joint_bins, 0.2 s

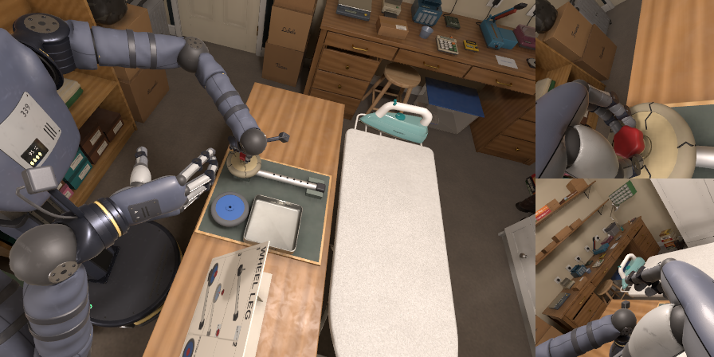R joints 39 27 -6 136 -113 76 -96, 440 -59 491, -2 96 -27, 100 4 7, 96, tips 15 -12 123, 21 106 124, 4 106 125, -13 107 122, -28 104 102. L joints 77 29 -96 78 70 -111 163, 538 251 111, 0 0 -100, 38 -92 0, 29, tips 15 -25 124, 24 -69 125, 6 -70 125, -10 -43 56, -22 -42 51. Torso joints 798. Camera 576 -346 888, 5 55 -83, 99 8 11

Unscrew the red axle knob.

128 128 128 128 128 128 128 255 128 128 128 128 128 128 128 128 128 128 128 128 128 128 128 130 131 124 138 120 133 114 77 126 143 132 130 119 130 128 119 130 128 128 128 128 128 128 128
